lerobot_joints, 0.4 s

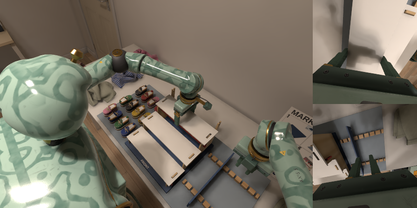R joints 118 57 -106 102 -114 105 11, 503 -311 211, 0 0 -100, -1 -100 0, 26. L joints 107 5 -99 73 129 -100 8, 538 -12 171, 0 0 -100, -100 0 0, 93. Torso joints 264. Base. Camera 145 -281 799, 42 50 -76, 75 -66 -2
{"right_j1.pos": 118.4, "right_j2.pos": 56.8, "right_j3.pos": -106.4, "right_j4.pos": 102.1, "right_j5.pos": -114.3, "right_j6.pos": 104.9, "right_j7.pos": 11.1, "right_grip.pos": 23, "left_j1.pos": 106.6, "left_j2.pos": 5.2, "left_j3.pos": -99.3, "left_j4.pos": 73.4, "left_j5.pos": 128.7, "left_j6.pos": -100.0, "left_j7.pos": 8.0, "left_grip.pos": 85, "t1.pos": 263.5, "forward.pos": 0.0, "left.pos": 0.0, "turn_left.pos": 0.0}

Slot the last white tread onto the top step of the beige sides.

{"right_j1.pos": 118.4, "right_j2.pos": 56.9, "right_j3.pos": -106.4, "right_j4.pos": 102.1, "right_j5.pos": -114.3, "right_j6.pos": 104.9, "right_j7.pos": 11.1, "right_grip.pos": 23, "left_j1.pos": 106.1, "left_j2.pos": 5.3, "left_j3.pos": -99.4, "left_j4.pos": 73.4, "left_j5.pos": 128.1, "left_j6.pos": -99.6, "left_j7.pos": 7.9, "left_grip.pos": 76, "t1.pos": 263.6, "forward.pos": 0.0, "left.pos": 0.0, "turn_left.pos": 0.0}
